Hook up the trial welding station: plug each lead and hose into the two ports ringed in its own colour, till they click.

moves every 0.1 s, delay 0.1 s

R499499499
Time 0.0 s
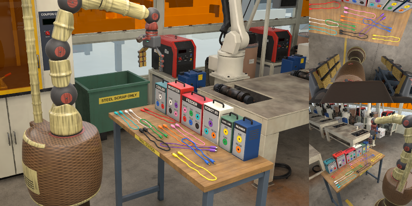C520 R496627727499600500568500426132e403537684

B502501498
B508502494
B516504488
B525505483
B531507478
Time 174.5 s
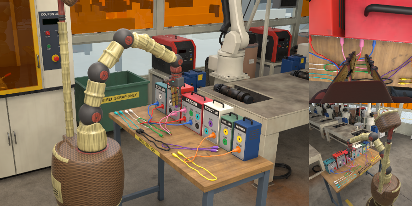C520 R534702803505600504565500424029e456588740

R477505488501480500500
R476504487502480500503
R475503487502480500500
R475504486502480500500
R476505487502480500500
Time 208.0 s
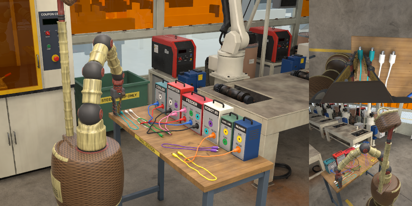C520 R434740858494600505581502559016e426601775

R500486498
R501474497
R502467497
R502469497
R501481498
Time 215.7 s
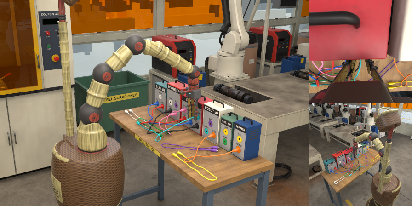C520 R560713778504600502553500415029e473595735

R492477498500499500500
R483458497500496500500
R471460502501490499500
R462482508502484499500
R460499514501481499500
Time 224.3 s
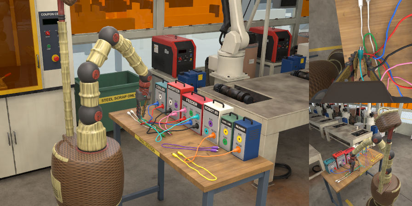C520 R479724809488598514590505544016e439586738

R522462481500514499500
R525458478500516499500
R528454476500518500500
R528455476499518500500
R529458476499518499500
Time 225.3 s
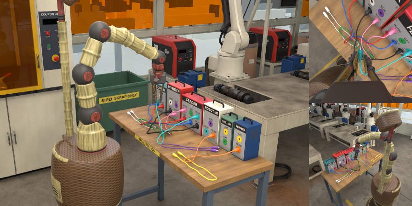C520 R509691785501598518598503482016e431577718

R541513468499518499500
R542518468499518499500
R542521467499518499500
R542522467500518499500
R542523467500518498500
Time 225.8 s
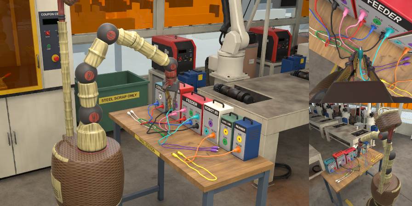C520 R528699771505599516589502455016e440579719

R541524468499518498500
R540526470499518499500
R539529472499517499500
R537532477499516499500
R534533482499514499500
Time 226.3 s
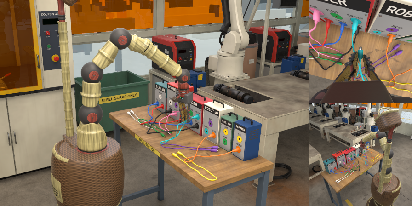C520 R549712756511599513571502430016e456585720

R530530490499511499500
R527527496500507498500
R522521502500504498500
R518515505500502499500
R513508507
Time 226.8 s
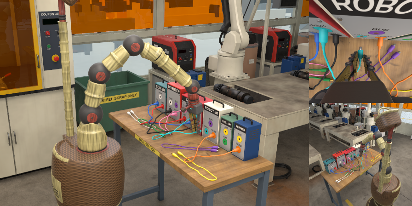C520 R563726753513599511560500420016e471594722

R509503506
R505500504
R503498502
hold
R500499500
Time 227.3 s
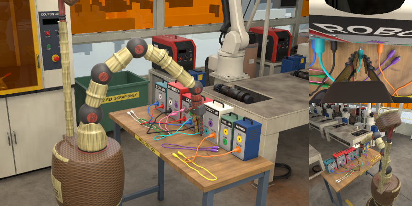C520 R567728755513599510560500420016e476597724

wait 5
R498498500
hold
hold
R499499500
hold
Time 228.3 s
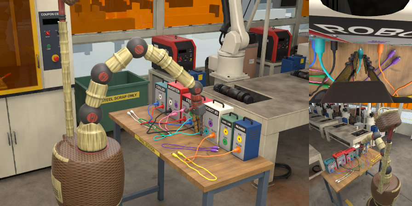C520 R567728755513599510560500420016e476597724

R499499501500501500500
R502498502
R505498504499502500500
R506498505
R506498505
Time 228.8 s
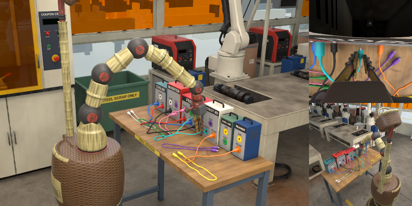C520 R569728757513599509558500419016e477598725

R506498504
R505498503
R504498502501500499500
hold
hold
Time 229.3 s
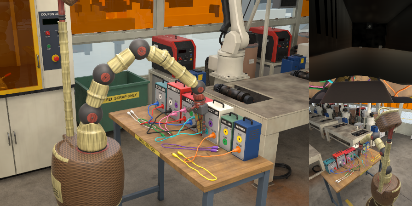C520 R571728758513599509558500419016e479599726

hold
R505497503501500498500
R509496505502500497500
R513495507
R514494507502500496500
R514493507
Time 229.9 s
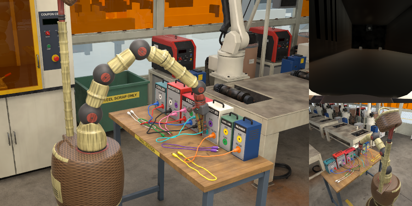C520 R573728759513599510558500418016e481601727

R514492507
hold
R514492507
hold
hold
R504496502501499497500
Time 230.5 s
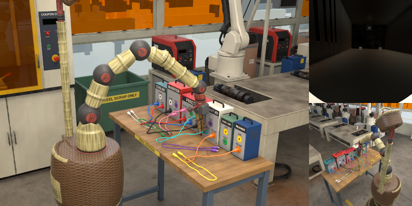C520 R573728759513599509557500418016e482601727

R496499498500499499513
R494500498
R494500498
hold
hold
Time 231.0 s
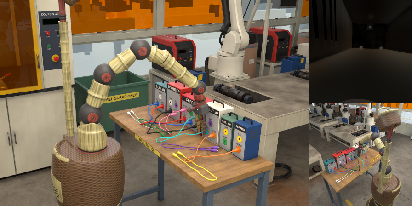C520 R572729759513599509558500419027e480600727

hold
hold
hold
R493477494500501500500
R487459485500503501500
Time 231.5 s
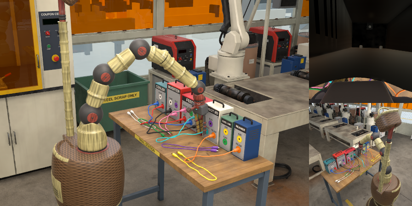C520 R571728758513599509558500419029e479599726

R487457471501508502500
R490476460501514504500
R500490456501518505500
R509497457501520505500
R518498461501520505500
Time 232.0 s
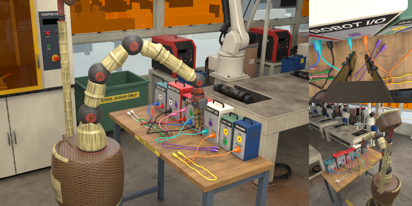C520 R568714742510599509540504408029e471592719

R524498466501519504500
R527497473501517503500
R526498480502515502500
R519497487501511501500
R511498492500506501500
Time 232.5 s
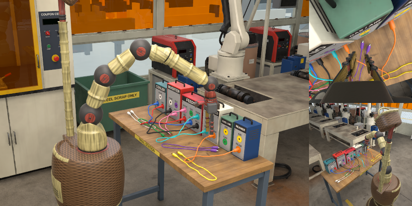C520 R581714727507599510510509401029e481597713

R504497497500503500500
hold
hold
hold
hold
hold
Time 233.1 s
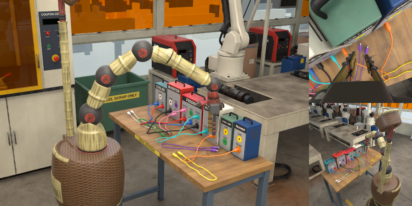C520 R583714726506599509506509401029e484599712

R499498501
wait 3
R500521504500504500497
R501543507500507500500
R500554508500508500500
R502546507500506499500
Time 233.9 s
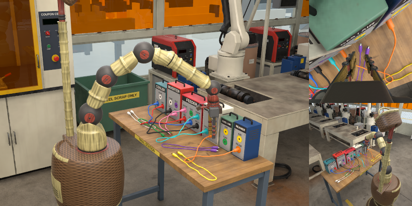C520 R584726728506599509500509400029e489604714

R500534504
R499524502
R499512501
hold
hold
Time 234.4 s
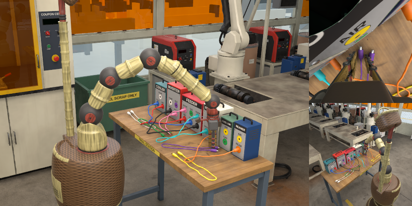C520 R584740729507599508496509400026e493609715

R499501500500501500500
R499501500500501500474
hold
R498501500
hold
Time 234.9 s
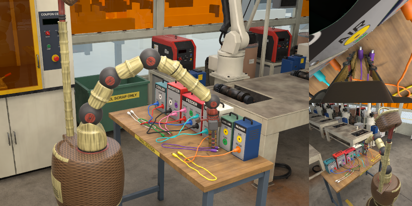C520 R584740729508599508495508400026e493610715

hold
hold
hold
hold
hold
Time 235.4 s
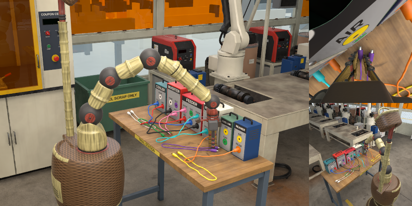C520 R584740729508599508495508400017e493610715

hold
hold
hold
R498498501
R497488500
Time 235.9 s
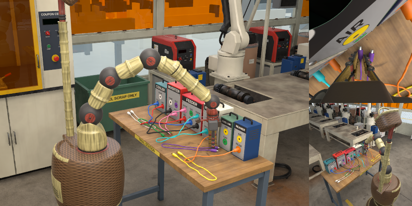C520 R584740729508599508495509400015e493610715

R497476499
R497466497
R495468497
R497480498
hold
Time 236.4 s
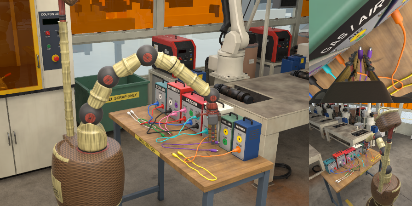C520 R583729728508599508495509401015e488604714

R499499500
hold
hold
R494494501500498500500
R491491503499495500500
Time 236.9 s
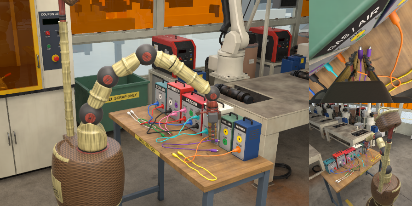C520 R583728728508599508495509400015e488604714

R486486505499491500500
R482483508498488500500
R478478511498485500500
R476476514497482500500
R476474517497481500500
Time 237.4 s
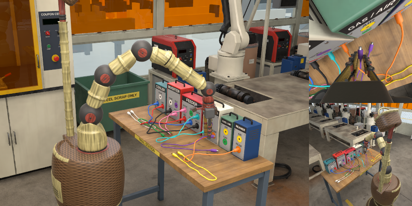C520 R576722731507599507512506401015e481598715

R477476519497481501500
R482481520497483501500
R488487520498484500500
R494493519498487500500
R499498518499490500500
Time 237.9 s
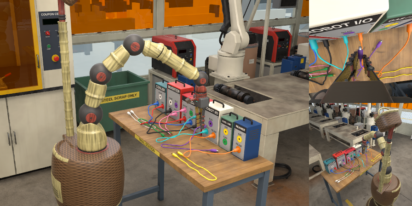C520 R567712740505600504543501410015e472592719

R505502515500493500500
R510504513500496499500
R510503509
R508502506
R505499503
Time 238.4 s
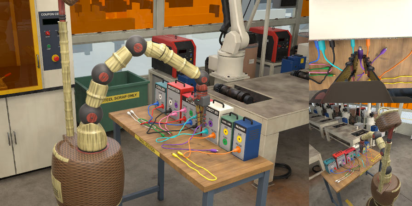C520 R570713748505600503553500415015e476595722

R502498502
R500498501
hold
hold
hold
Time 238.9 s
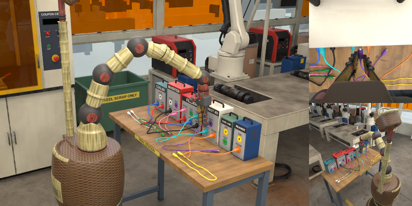C520 R572713749506600503552500415015e477596723

hold
hold
hold
R499498499
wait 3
R502498502500499501500
R505498503499499501500
R507498504499500501500
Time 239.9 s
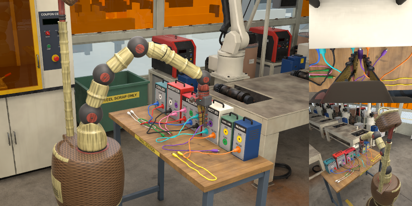C520 R573713749505600503553500415015e477596723

R506498504
R505498504
R505497503
hold
R503498502
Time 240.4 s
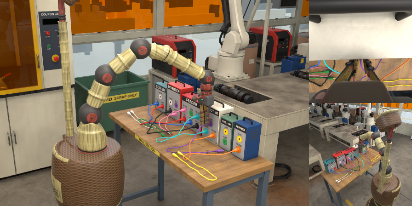C520 R575713750503600502553500415015e481598724

R503498502501500498500
hold
hold
R505496503
R509495505501500498500
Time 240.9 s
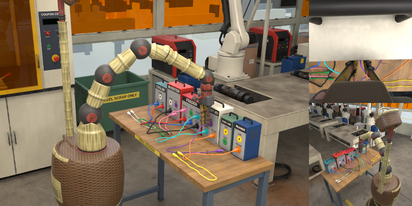C520 R576713751504600503553500415015e481598724

R513494507501500497500
R515493508502500495500
R513492507
R514491507
hold
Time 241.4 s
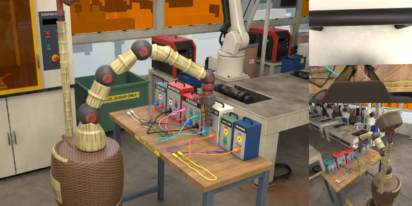C520 R577713752504600503553500415015e483600725

hold
R504495502501500497500
R495499498500500499514
R493499497
hold
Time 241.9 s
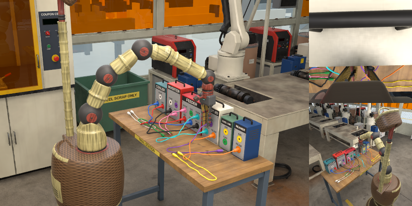C520 R577714752503600502553500415015e483600725

hold
hold
hold
R499499500
hold
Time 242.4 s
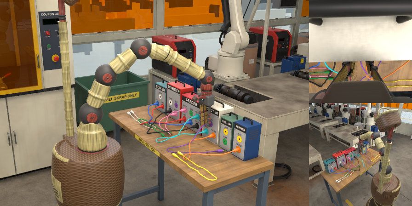C520 R576714751504600502553500415029e481598725

hold
hold
hold
R494477495500501500500
R490461488500502500500
R488465472501507499500
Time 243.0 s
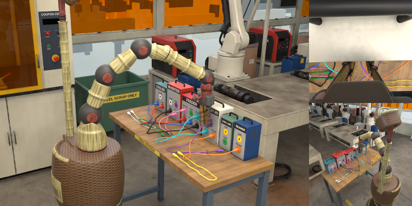C520 R575712751503600502553500415029e480598724

R489488457501512500500
R500504449501515500500
R512509450501515500500
R522514457500515500500
R528516466500514500500
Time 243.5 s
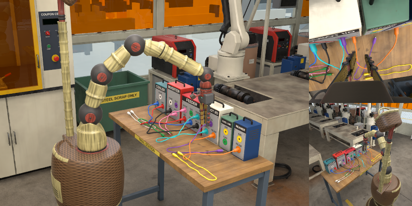C520 R574705731505600504536502407029e475593715

R527517477500512499500
R522515484500510499500
R514509491500507499500
R508504495500504498500
R503501498
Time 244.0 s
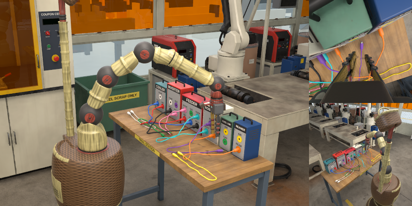C520 R587714719505600503517502401029e486601711

hold
hold
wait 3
R498498501
hold
hold
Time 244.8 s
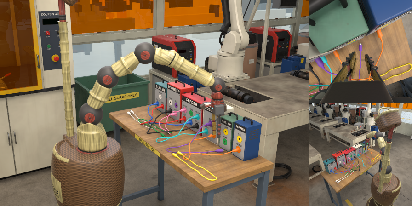C520 R588715718507600503515502401029e487601711

hold
R500521501500502500500
R502543502500503500500
R502554502499503501500
R503545502499503500500
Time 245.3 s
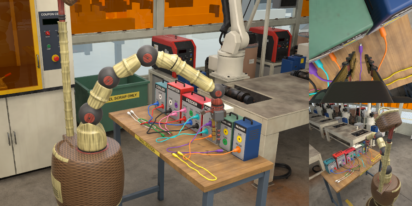C520 R588726719506600503513502401029e490605711

R500534501
R499523501
R499511500
hold
hold
